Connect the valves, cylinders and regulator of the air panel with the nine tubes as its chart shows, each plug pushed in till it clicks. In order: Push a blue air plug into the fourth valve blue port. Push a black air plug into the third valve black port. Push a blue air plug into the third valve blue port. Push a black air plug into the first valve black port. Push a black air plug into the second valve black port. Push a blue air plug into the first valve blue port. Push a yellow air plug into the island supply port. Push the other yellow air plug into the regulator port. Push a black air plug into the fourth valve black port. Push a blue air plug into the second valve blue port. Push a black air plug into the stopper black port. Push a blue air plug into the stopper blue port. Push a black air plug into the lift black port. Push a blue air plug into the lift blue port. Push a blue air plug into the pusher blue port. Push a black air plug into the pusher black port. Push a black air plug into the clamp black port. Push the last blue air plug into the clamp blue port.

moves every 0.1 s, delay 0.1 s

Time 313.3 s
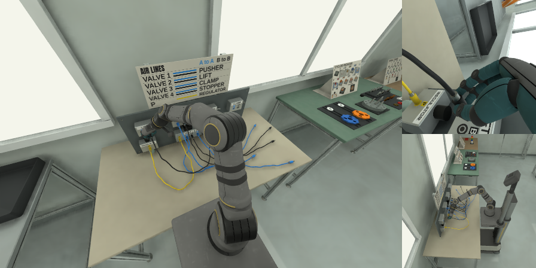C546 R431631372483591539408500461008t512527604i522548606m505548605e510563312

hold
R500502503497500498500t503520492i495488495m500492496
R500500501t503517494i495489496m500494497
hold
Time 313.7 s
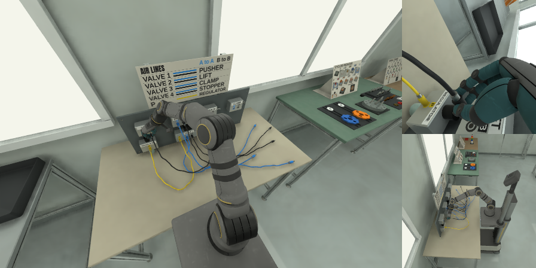C546 R430633374487594532408501462008t512527604i521548606m505548605e508566314

Rm500494498
hold
hold
hold
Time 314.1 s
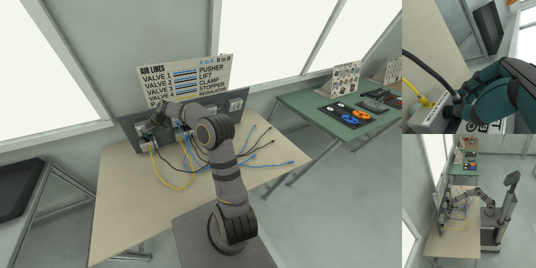C546 R430633373488594532408501462008t513527604i520549606m505548605e508566314

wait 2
R500501501
R499502503500501500500
R497504506
R496504509500502500500
R496503510
